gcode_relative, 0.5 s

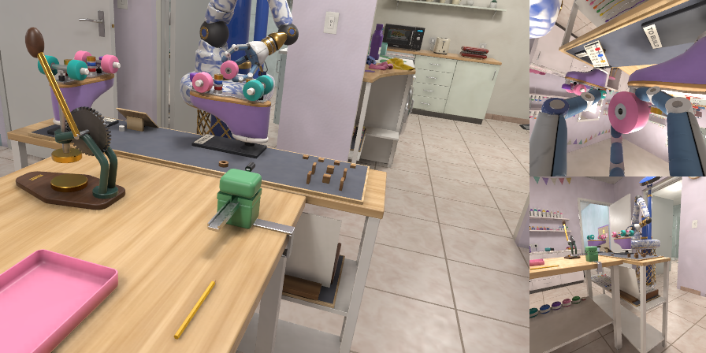R 304 158 1014, 62 -61 -49, 77 59 25, 58, tips 0 -36 147, 34 17 147, -33 17 147. Base. Camera 1672 651 1246, -90 -22 -39, -27 96 10

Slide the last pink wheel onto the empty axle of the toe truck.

G91 G1 X13.9 Y-30.7 Z19.4 A4.6 B-4.9 C-5.4 S43.2
M100 (index) -2.2 0.0 -1.0
M100 (middle) 2.9 1.1 -1.1
